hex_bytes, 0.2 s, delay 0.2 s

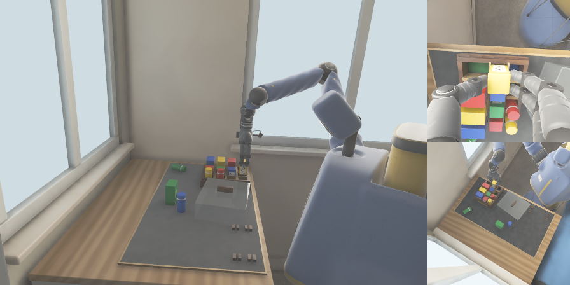R 181 538 1432, 0 100 -1, -5 -1 -100, 37, tips 0 -30 176, 15 29 178, -15 30 178. Base. Camera 672, 1 30 95, 100 -4 0

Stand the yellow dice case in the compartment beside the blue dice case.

8017FB8C1800800800DB3800800800800800800800800800800800800
